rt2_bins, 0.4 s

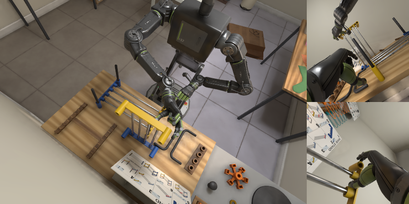R 654 164 401, 100 1 2, -1 100 3, 82, tips 16 -2 125, 24 96 126, 7 96 126, -10 40 64, -21 38 57. L 339 121 120, 75 -13 -64, -63 11 -77, 50, tips 15 -3 124, 15 -91 125, 7 -44 74, -10 -41 66, -21 -39 59. Base. Camera 884 176 1037, -43 -17 -89, -55 83 11

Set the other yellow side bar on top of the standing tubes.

0 128 130 125 128 128 128 36 127 128 128 128 128 128 128 128 128 129 127 128 128 129 129 128 128 128 128 128 128 124 128 128 128 128 128 128 128 128 128 128 128 128 128 128 128 128 128 128
